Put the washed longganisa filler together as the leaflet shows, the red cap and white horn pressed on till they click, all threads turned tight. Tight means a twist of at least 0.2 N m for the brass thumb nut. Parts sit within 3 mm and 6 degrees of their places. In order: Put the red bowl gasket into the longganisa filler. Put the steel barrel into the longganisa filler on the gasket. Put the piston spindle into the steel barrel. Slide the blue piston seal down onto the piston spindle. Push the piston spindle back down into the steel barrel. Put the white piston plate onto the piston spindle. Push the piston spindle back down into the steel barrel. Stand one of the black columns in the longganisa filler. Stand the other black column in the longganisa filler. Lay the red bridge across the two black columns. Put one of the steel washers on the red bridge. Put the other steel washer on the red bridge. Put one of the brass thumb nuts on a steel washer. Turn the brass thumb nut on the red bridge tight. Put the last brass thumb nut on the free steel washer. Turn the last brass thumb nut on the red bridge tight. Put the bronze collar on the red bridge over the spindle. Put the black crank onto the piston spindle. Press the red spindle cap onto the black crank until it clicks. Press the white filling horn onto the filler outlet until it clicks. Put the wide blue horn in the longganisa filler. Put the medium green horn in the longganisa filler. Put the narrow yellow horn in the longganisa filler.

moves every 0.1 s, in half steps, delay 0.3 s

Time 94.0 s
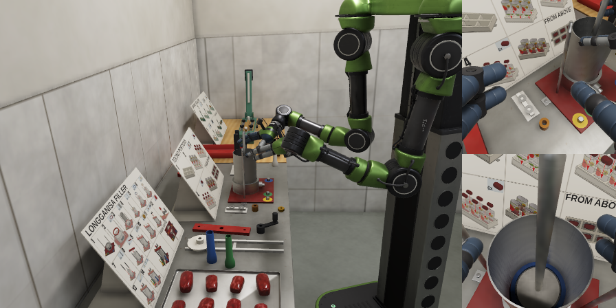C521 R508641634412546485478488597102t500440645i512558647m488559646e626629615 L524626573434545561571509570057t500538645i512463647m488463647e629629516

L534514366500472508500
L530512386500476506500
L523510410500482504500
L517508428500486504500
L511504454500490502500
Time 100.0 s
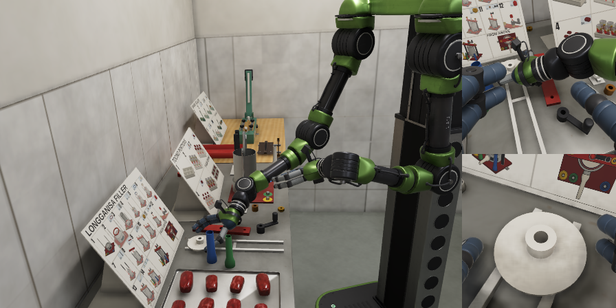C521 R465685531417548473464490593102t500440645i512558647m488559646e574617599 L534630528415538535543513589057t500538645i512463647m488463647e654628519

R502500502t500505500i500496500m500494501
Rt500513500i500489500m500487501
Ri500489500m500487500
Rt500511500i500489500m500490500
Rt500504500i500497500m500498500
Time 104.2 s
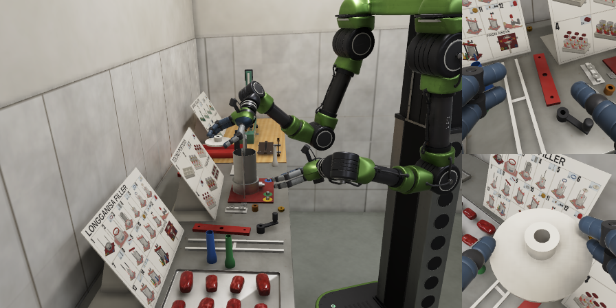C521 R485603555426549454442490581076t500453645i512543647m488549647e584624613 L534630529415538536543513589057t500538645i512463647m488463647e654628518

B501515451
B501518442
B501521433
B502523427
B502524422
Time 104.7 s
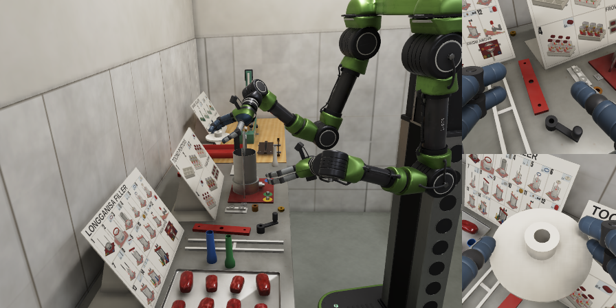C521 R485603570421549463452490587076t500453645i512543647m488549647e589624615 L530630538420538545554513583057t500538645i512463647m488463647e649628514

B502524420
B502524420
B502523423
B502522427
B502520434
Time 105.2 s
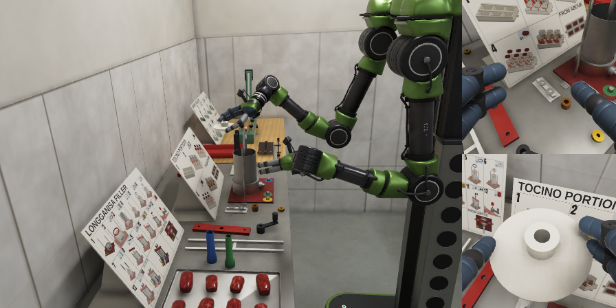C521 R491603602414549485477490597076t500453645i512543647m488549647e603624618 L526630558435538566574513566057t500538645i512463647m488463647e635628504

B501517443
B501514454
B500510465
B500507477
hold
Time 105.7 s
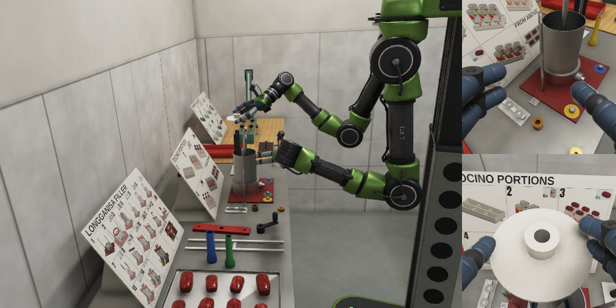C521 R504603629413549507502490599076t500453645i512543647m488549647e618624616 L528630578454538580588513545057t500538645i512463647m488463647e617628498

hold
hold
R504514502 B500500499
R504530504
R506548504
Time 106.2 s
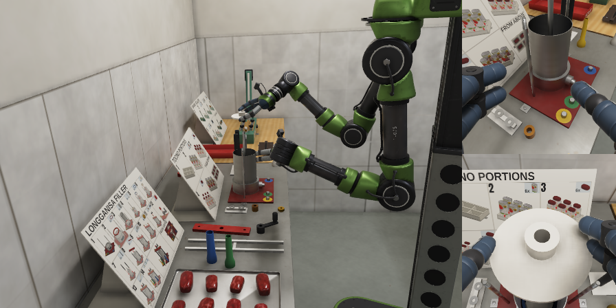C521 R507603633414549511507490599076t500453645i512543647m488549647e620624615 L528630581457538582590513541057t500538645i512463647m488463647e614628497

R506556506500502500500
R506556504
R506550502
R504532500
R502518500
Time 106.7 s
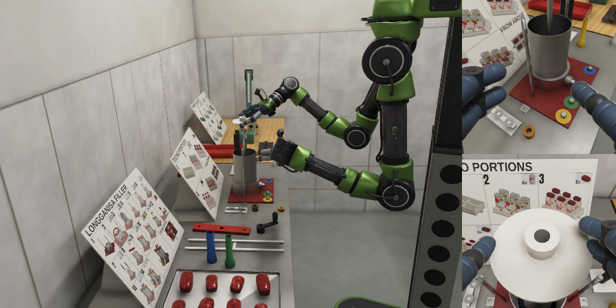C521 R508610634414549511507490599076t500453645i512543647m488549647e624625614 L528630581457538582590513541057t500538645i512463647m488463647e614628497

hold
hold
hold
hold
hold
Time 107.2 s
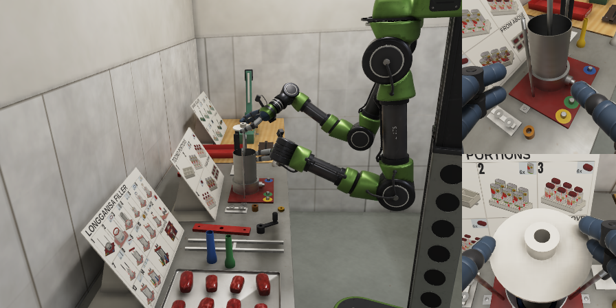C521 R508616635414550512508490599076t500453645i512543647m488549647e627626613 L528630581457538582590513541057t500538645i512463647m488463647e614628497

hold
R502496498
hold
hold
R502498498
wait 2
R504508498
R504518498502500502500
R504524498
R504524498
R502524498
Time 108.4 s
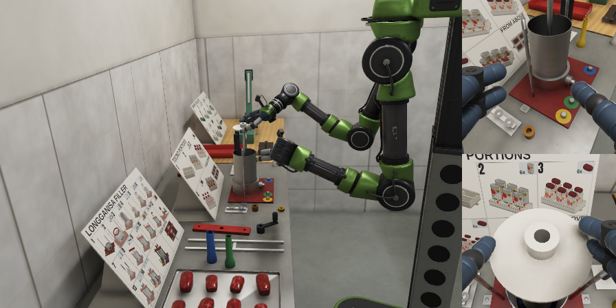C521 R508616635414549512508490599076t500453645i512543647m488549647e627626613 L528630581457538582590513541057t500538645i512463647m488463647e614628497

R502524498 L500498502t500496500i500504500m500504500
R502528500 L492494516500504498500t500488500i500512500m500512500
R502536500 L479490536500510498500t500488500i500512500m500512500
R502552500 L463482563500520494500t500496500i500503500m500504500
R502566500 L447474589498528492500t500493499i500506499m500506499
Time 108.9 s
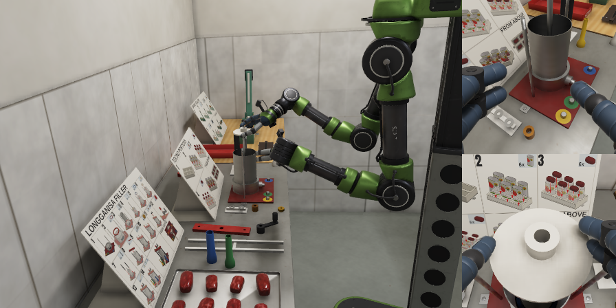C521 R508621634414549512508489599076t500453645i512543647m488549647e629627612 L528630582457538582590513541054t500536645i512465647m488464647e614628497

R502576498 L432468609498536490500t500497500i500504500m500504500
R502576498 L428464619498540488500t500493498i500506499m500506499
R502564498 L428466619498542488500t500485495i500512497m500512497
R504550500 L436468611498540488500t500497499i500503499m500502499
R504530498 L447474597498536488500t500504502i500498501m500498501
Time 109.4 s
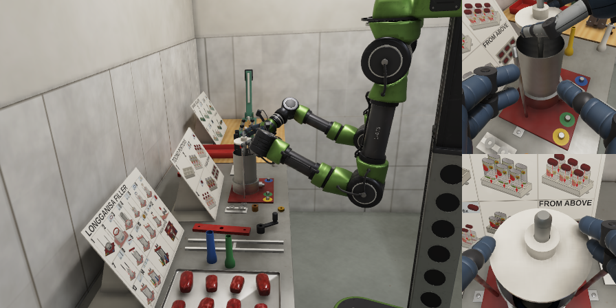C521 R508633634414549512508489599076t500453645i512543647m488549647e632627610 L520627597472540587596509526032t500524645i512476647m488476646e596629505

L461482583500530490500
L475494568500522494500
L489506554
L497508534
L502506518500502500500
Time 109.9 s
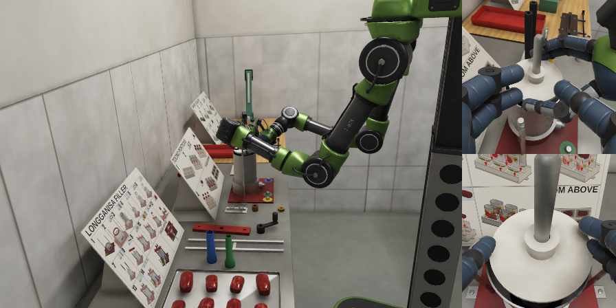C521 R508641634414549512508489599076t500453645i512543647m488549647e635628609 L508622617498542591600501501028t500523645i512478646m488478646e566620523

hold
R502498500
hold
hold
hold
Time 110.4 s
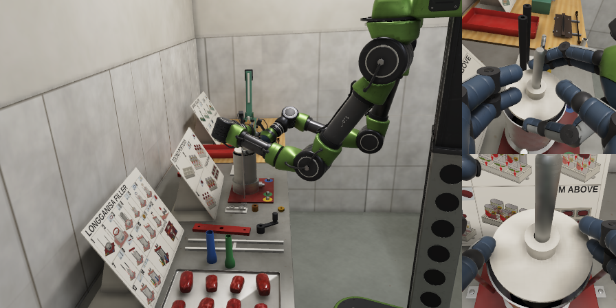C521 R508641634414549512508489599076t500453645i512543647m488549647e635628609 L507623623503542591600500497030t500524646i512477647m488477647e561616528

hold
R502498498 L502498496
hold
hold
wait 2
L502504514t500499500i500501500m500501500
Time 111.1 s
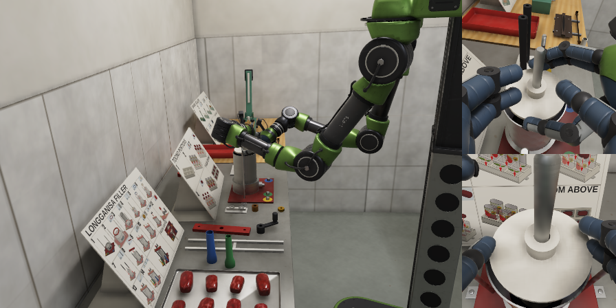C521 R508641635414549512508489599076t500453645i512543647m488549647e635628609 L507623623503542591600500497030t500524646i512477647m488477647e561616528

L502512530
L501516542
L501520544500500498500
L503518542
L503516538
L504510526
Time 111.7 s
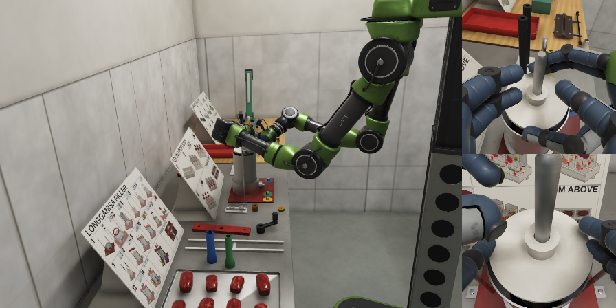C521 R508641634414549512508489599076t500453645i512543647m488549647e635628609 L507625627503542591600500497028t500523646i512478647m488478647e560615530

hold
hold
Lt500496500i500504500m500504500
Lt500495500i500505500m500505500
Lt500495500i500505500
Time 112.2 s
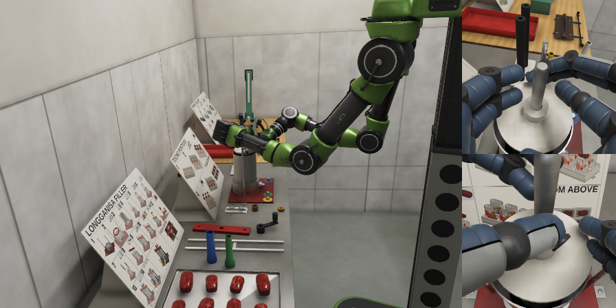C521 R508641635414549512508489599076t500453645i512543647m488549647e635628609 L507628633503542591600499497028t500523646i512478647m488478647e558613533

Lt500495500i500505500m500505500
Lt500495500i500505500m500505500
Lt500495500i500505500m500505500
Lt500495500i500505500m500505500
Lt500495500i500505500m500505500
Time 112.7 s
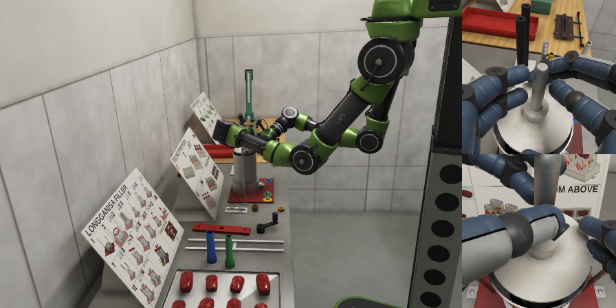C521 R508641635414549512508489599076t500453645i512543647m488549647e635628609 L507628633503542591600499497014t500516646i512485647m488485647e558613533

Lt500500499i500505500m500505500
Lt500495497i500504498m500504498
Lt500485493i500510495m500510495
Lt500476488i500516492m500515492
L502496498498500502500t500476488i500517492m500517492
L502482498490500502500
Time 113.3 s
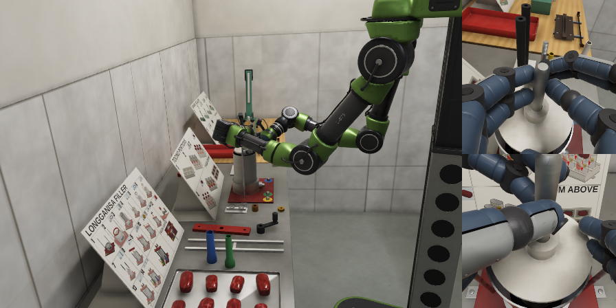C521 R508641634414549512508489599076t500453645i512543647m488549647e635628609 L507628633503542591600499497008t500514646i512489647m488489647e558613533

L502464498480500502500i500518491
L502438498482500500500m500517492
L502416498488500500500
L502394498
L502380498
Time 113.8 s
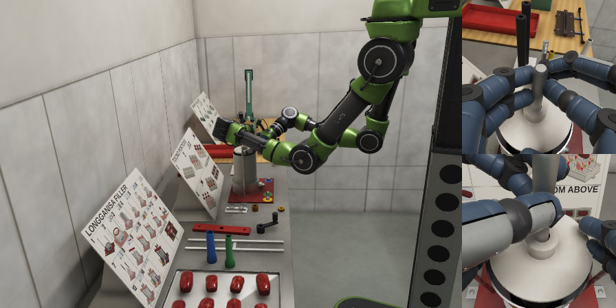C521 R508641634414549512508489599075t500453645i512543647m488549647e635628609 L507627633503546589600500497005t500511645i512489646m488490646e558613534

L502380496
L504390496
L502412498
L502432498
L502458498
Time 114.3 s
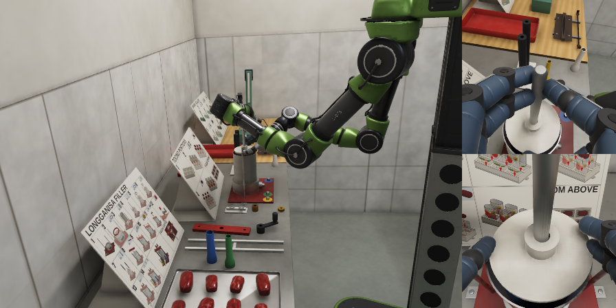C521 R508641635414549512508489599075t500453645i512543647m488549647e635628609 L507608633503551586600500497004t500511645i512490646m488490646e554609538

hold
hold
Rm500493500
hold
hold
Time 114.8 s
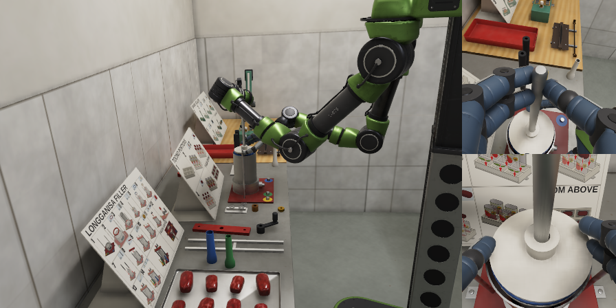C521 R508641635413549512508489599076t500453645i512543647m488549647e635628609 L507595633503551586600499497004t500511645i512490646m488490646e551606540

Rt500503500m500496500
Rt500499500m500499500
Rt500498500i500502500m500501500
Rt500497500i500503500m500502500
Rt500496500i500505500m500504500
Rt500491500i500511500m500508500
Rt500487500i500513500m500512500
Rm500508500
Rt500496500m500501500
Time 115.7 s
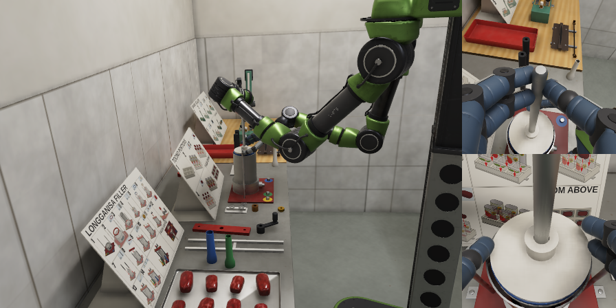C521 R508641635414549512508489599085t500448645i512548647m488553647e635628609 L507595633503551586600500497004t500511645i512490646m488490646e551605540

hold
Rt500502500 L504504498
L504516498
L504530498
L502542496
L502556496
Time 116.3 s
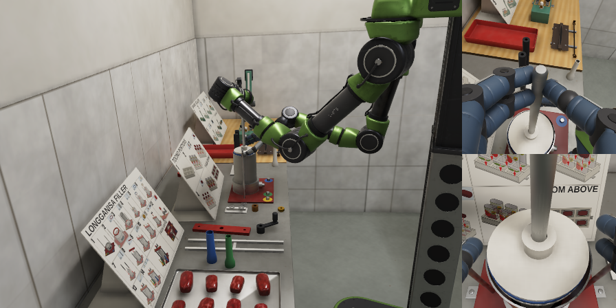C521 R508641635414549512508489599101t500440645i512558647m488559647e635628609 L507595633503551586600500497004t500511645i512490646m488490646e551605540

L502568496
L504576496
L504578496
L504580496
L504580496
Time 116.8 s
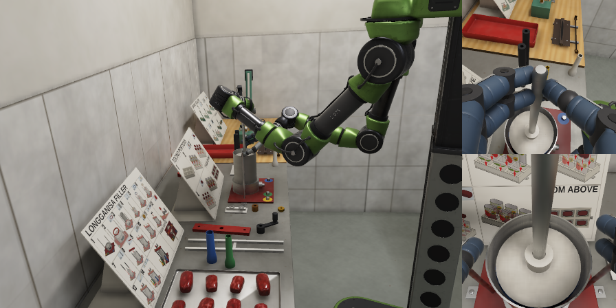C521 R508641635414549512508489599100t500441645i512558647m488559647e635628609 L508606633503551586600499497004t500511645i512490646m488490646e554609537

L504574496
L504560496
L504546496
L502534496
L502524498
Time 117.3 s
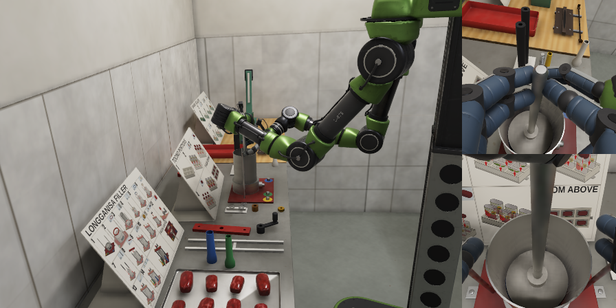C521 R508641635414549512508489599100t500441645i512558647m488559647e635628609 L508620633503551586600499497004t500511645i512490646m488490646e557612535

Lt500479489
L502504498
hold
hold
R522496496 L502500498t500489495i500509496m500509496
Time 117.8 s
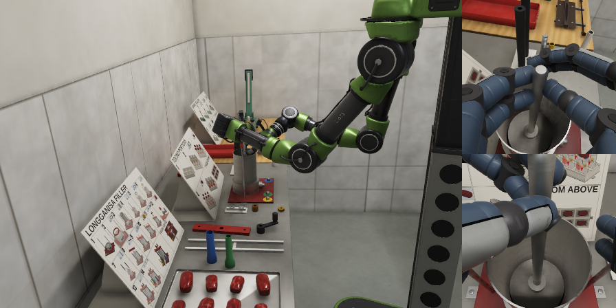C521 R508641635414549512508489599100t500441645i512558647m488559647e635628609 L508628633503551586600499497004t500511645i512490646m488490646e558613535

R548492493t500505500i500497500m500496500 L502498494t500501500i500501500m500501500
R584486487t500513500i500489500m500488500 L502486476t500502500i500499500m500499500
R610482486498502498500m500488500 L503474450500498500500t500500499
R606472500490514488500t500512500i500489500m500488500 L501462412500492500500t500500499i500499500m500498500
R582462521480528476500t500512500i500489500m500488500 L502460376500484500500t500502500i500498500m500497500
R537452551471542466500t500512500i500489500m500488500 L502472348500474500500t500512501i500488500m500488500
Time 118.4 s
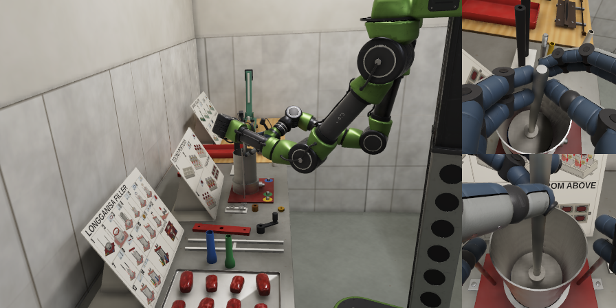C521 R514640634414549512508489599092t500445645i512555647m488555647e640629607 L508628632503551586600500497008t500513645i512489647m488489646e558613534

R499448576465550459500t500512500i500488500m500488500 L504486334500468500500t500520501i500480500m500480500
R467446596463554455500t500512500i500488500m500488500 L505498332500466500500t500522501i500478500m500478501
R448448607461556455500t500510500i500488500m500488500 L506502338500466500500m500484500
R436452613461556453500t500505500i500495500m500495500 L508504358500470500500
R430456615461556453500t500503500i500494500m500495500 L508502380500476500500
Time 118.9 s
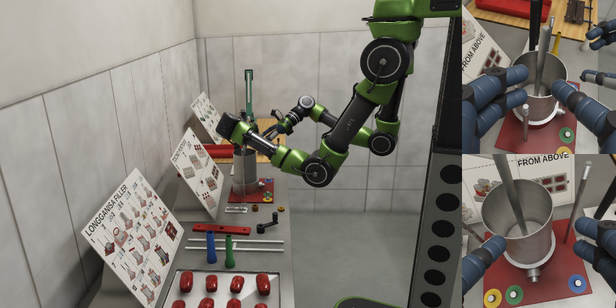C521 R528634639425563519525500597056t500464645i512538647m488537647e644629605 L508622609492551586600500509026t500523645i512479647m488479646e567621521

R424462615461556453500t500503499i500497499 L507502404500482500500
R418468613463556455500t500506499i500495499m500496499 L505500422500486500500m500499500
R416480609463556455500t500502500i500498500m500499500 L503500450
R418492603463556457500t500499501 L502500472
R429506591465552459500
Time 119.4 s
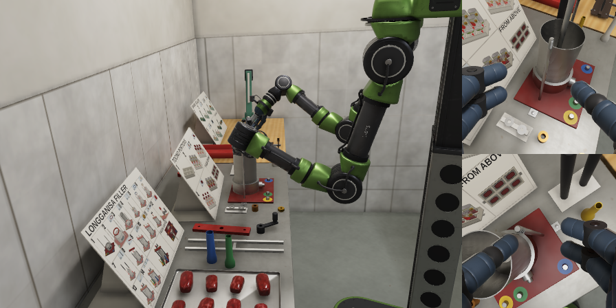C521 R516626662458588521560510579036t500473645i512527647m488526647e615620624 L508622582476551583596500528057t500538646i512464647m488464646e581627508

R443520575469548464500
R463534549476536472500t500499500
R482542526486524482500
R494534508
R500520500498506498500
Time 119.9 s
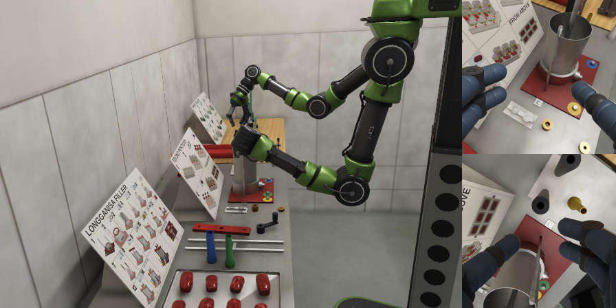C521 R501625681492599506587504550034t500474646i512525647m488525647e590596641 L509623576473551582595500532057t500538646i512464647m488463646e585628506

hold
hold
hold
hold
hold
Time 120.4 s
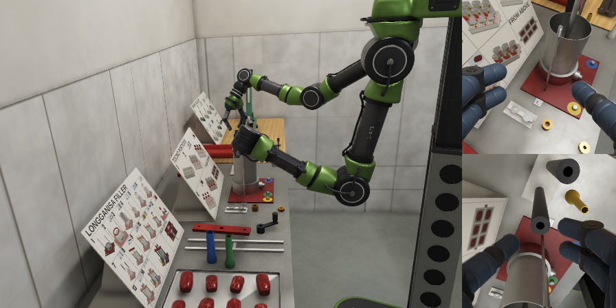C521 R498631684500600500592500540034t500474646i512525647m488525647e586590644 L509622576473551582595500531057t500538646i512464647m488463646e585628506

hold
R502512500
R502526500
R502542500
R502546500
R502544500
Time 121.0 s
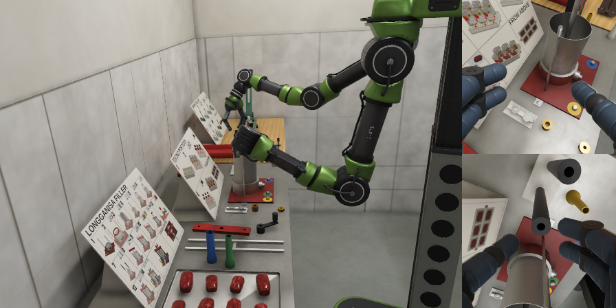C521 R498632684500600500592500540034t500474646i512525647m488525647e586590644 L509622576473551582595500531057t500538646i512464647m488463646e585628506

R502536498
R502522498
hold
hold
Rt500505500i500495500m500496500
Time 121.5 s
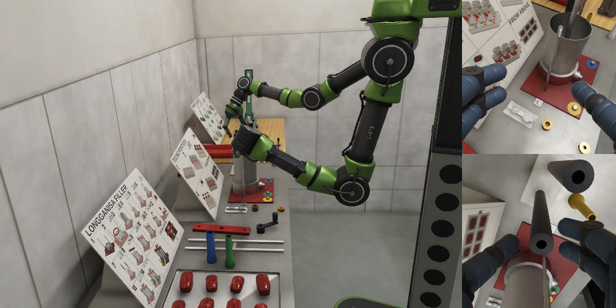C521 R498641685500600500592500540034t500474646i512525647m488525647e587591644 L509622576473551582595500531057t500538646i512464647m488463646e585628506

Rm500495500
Rt500505500i500494500m500495500
Rt500505500i500494500m500495500
Rt500505500i500494500m500495500
Rt500505500i500494500m500495500
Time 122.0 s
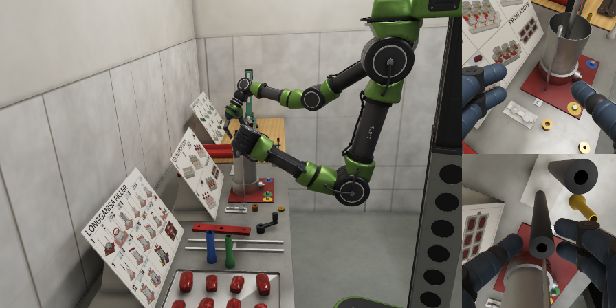C521 R498642684500600500592500540027t500478646i512521647m488522647e587591644 L509622576473551582595500531057t500538646i512464647m488463646e585628506

Rt500505500i500494500m500495500
Rt500505500i500494500m500495500
Rt500501500i500499500m500498500
Rt500506497i500495497m500496498
Rt500512494i500491495m500491496
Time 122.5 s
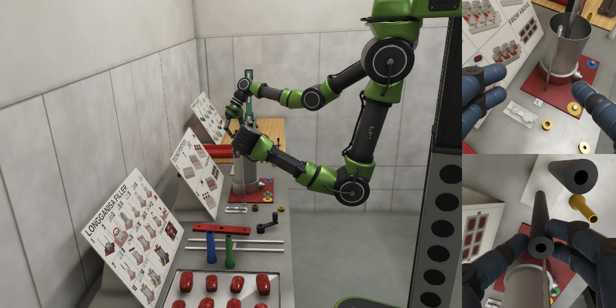C521 R498642685500600500592500540014t500484646i512514647m488516647e587591644 L509622576473551582595500531057t500538646i512464647m488463646e585628506

Rt500517492i500487494m500488495
R502496498
R504488498t500514494
R502476498
R502460498
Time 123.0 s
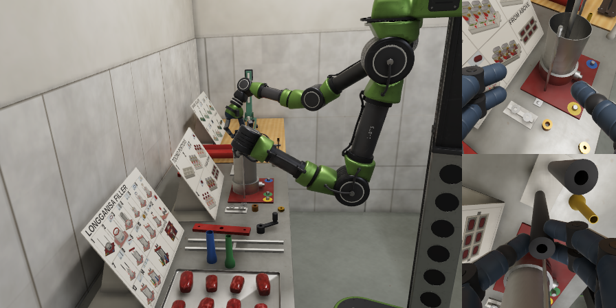C521 R498642685500600500592500540010t500486645i512513646m488514646e587591644 L509623576473551582595500531057t500538646i512464647m488463646e585628506

R502448498
R502442498
R502446498
R502460498
hold
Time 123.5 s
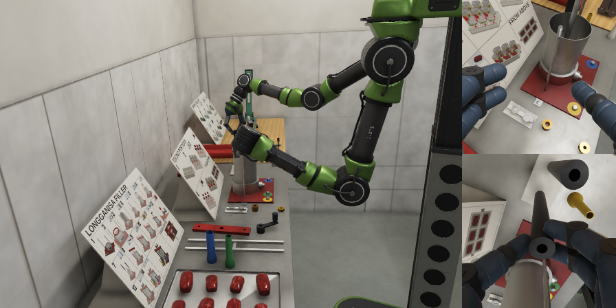C521 R498636684500600500592500540010t500486645i512513646m488514646e587590644 L509622576473551582595500531057t500538646i512464647m488463646e585628506

hold
hold
hold
hold
R500476486
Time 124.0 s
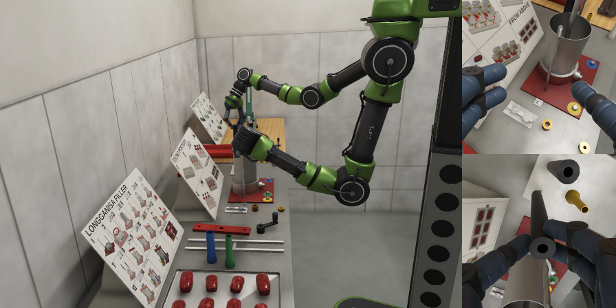C521 R498630684500600500592500540010t500486644i512513646m488514646e586589644 L509622576473551582595500531057t500538646i512464647m488463646e585628506

R496454470
R487420442500498500500
R481398418500498498500
R478384394500496498500
R480380380
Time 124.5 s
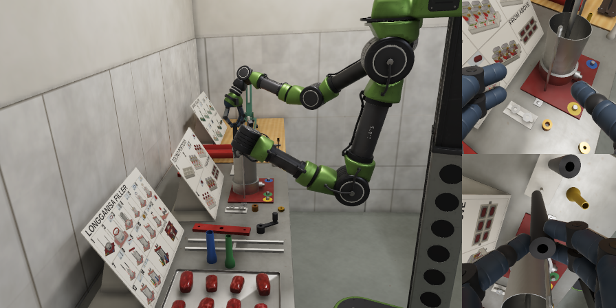C521 R498626682500600500592500540010t500486644i512513646m488514646e586589644 L509622576473551582595500531057t500538646i512464647m488463646e585628506

R488382370500496498500
R496386366500496498500
R508390362500496498500
R518394360500494498500
R530400356500494496500
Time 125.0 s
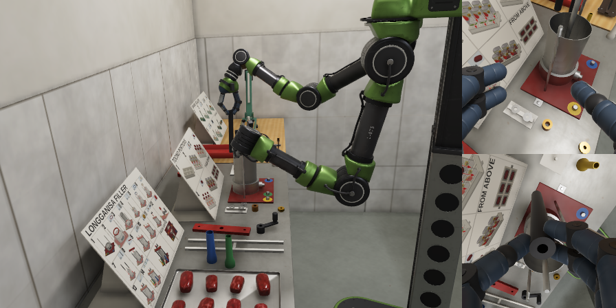C521 R494602658501600500591499542010t500486644i512513646m488514646e579587634 L509623576473551582595500531057t500538646i512464647m488463646e585628506

R538408355
R544418355500496496500
R546428361500496498500
R546444375500494498500
R540464395500494498500
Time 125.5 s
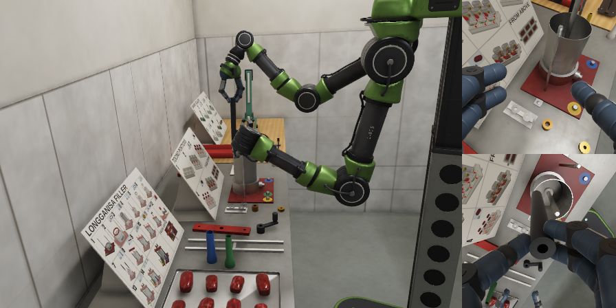C521 R498585633502600501589498545010t500486644i512513646m488514646e575587624 L509622576473551582595500531057t500538646i512464647m488463646e585628506

R529494426m500488495
R519518456
R510524478
hold
R504506498500500498500
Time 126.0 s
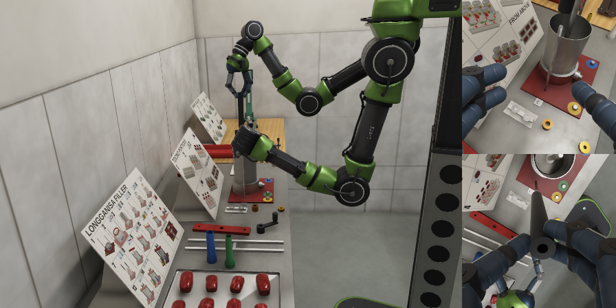C521 R505577612503600502588497548010t500486644i512513646m488514646e572587613 L509622575473551582595500531057t500538646i512464647m488463646e585628506

hold
hold
hold
hold
hold
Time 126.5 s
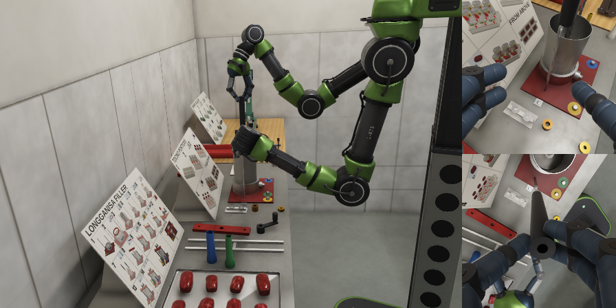C521 R506580610504600502588496548010t500486644i512513646m488514646e574590611 L509622576473551582595500531057t500538646i512464647m488463646e585628506

R504498502
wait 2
R502502506
R498506512
R496510516
R494510518
R498514514
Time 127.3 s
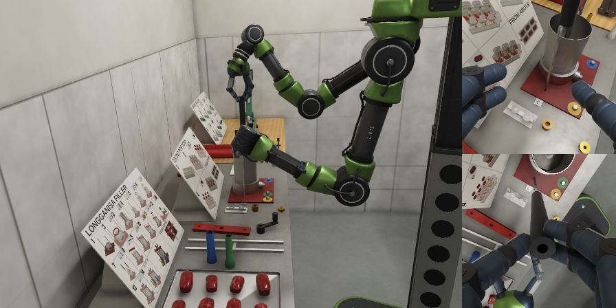C521 R506580610504600502588496548010t500486644i512513646m488514646e574590611 L509622575473551582595500531057t500538646i512464647m488463646e585628506

R500518508
R502520504
R504518500
R508516500
R512516498
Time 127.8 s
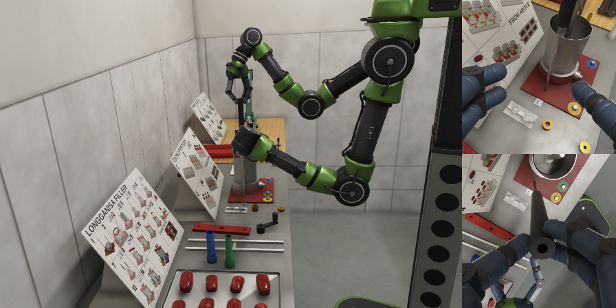C521 R504583613504600502588496548010t500486644i512513646m488514646e575590612 L509623576473551582595500531057t500538646i512464647m488463646e585628506

R514518498
R516520500
R512520500
R508518500
R506514500t500513495i500487495
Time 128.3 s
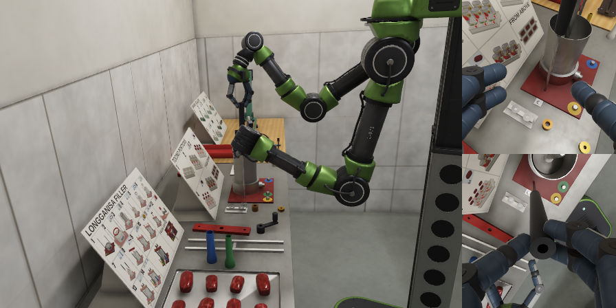C521 R506587613504600502588496548010t500486644i512513646m488514646e577593612 L509623576473551582595500531057t500538646i512464647m488463646e585628506

R504506500
hold
hold
R496512500500500496500
R490528502500500492500
